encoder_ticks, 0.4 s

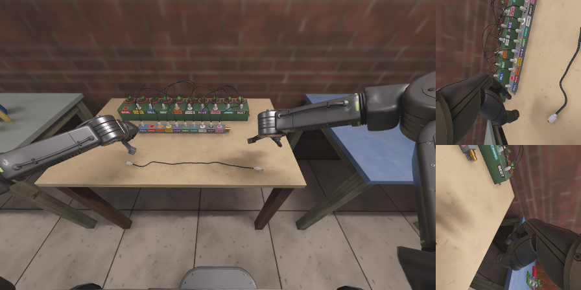R joints 111 31 -132 102 56 -78 77, 566 -244 967, -8 -53 -84, 99 -15 0, 14, tips 13 21 104, 13 58 105, 6 37 62, -9 34 55, -18 33 50. L joints 73 67 -83 108 36 -64 26, 569 365 966, 15 51 -85, -96 29 0, 14, tips 12 -21 104, 13 -58 105, 6 -37 62, -8 -34 55, -18 -33 50. Torso joints 739. Base. Camera 134 2 1409, 68 0 -73, 1 -100 0
3308,2401,544,3214,2685,1163,2929,14,13,21,104,13,58,105,6,37,62,-9,34,55,-18,33,50,2882,2808,1102,3274,2458,1325,2348,14,12,-21,104,13,-58,105,6,-37,62,-8,-34,55,-18,-33,50,739,0,0,2048

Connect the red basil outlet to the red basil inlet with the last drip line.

3303,2399,544,3203,2685,1169,2924,14,13,21,104,13,57,105,5,36,62,-9,34,55,-18,33,50,2882,2801,1101,3265,2459,1325,2345,15,13,-20,104,13,-59,105,6,-37,62,-8,-33,55,-18,-33,50,739,-86,49,2047
